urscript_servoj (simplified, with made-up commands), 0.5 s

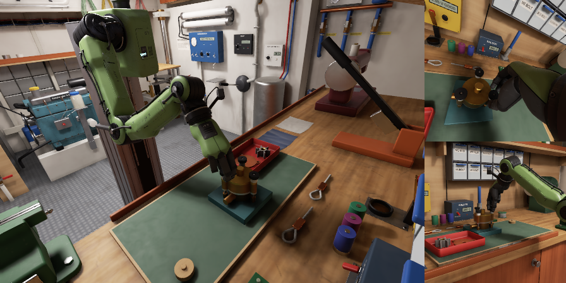R joints 26 19 100 -93 43, 593 -310 1023, 11 12 -99, 73 -68 0, 29, tips 14 23 124, 24 67 126, 7 66 125, -10 42 57. Torso joints 802. Camera 772 -700 1347, -41 77 -48, 90 44 -6
servoj([0.4597, 0.3259, 1.7464, -1.6230, 0.7449])
rq_move(179)
set_thumb([0.014, 0.023, 0.124])
set_index([0.024, 0.067, 0.126])
set_middle([0.007, 0.066, 0.125])
set_ring([-0.010, 0.042, 0.057])
set_torso([0.802])

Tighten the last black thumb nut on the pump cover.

servoj([0.4737, 0.3185, 1.7313, -1.6277, 0.6379])
set_thumb([0.015, 0.025, 0.124])
set_index([0.024, 0.069, 0.125])
set_middle([0.006, 0.069, 0.125])
set_ring([-0.010, 0.040, 0.066])
